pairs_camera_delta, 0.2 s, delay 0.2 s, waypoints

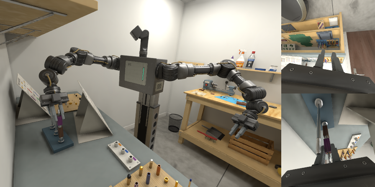R -394 119 613, 31 95 -10, 68 -14 72, 19. L 520 231 703, -67 73 -8, 36 23 -91, 22. Base. Camera 1341, 9 -96 -28

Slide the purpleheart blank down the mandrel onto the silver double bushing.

R: position x=+0 y=+4 z=+0 rotation rx=-0.1 ry=+0.3 rz=+0.0 grip=-6 | L: position x=+0 y=+0 z=+0 | base forward=+0 left=+0 turn_left=+0.1
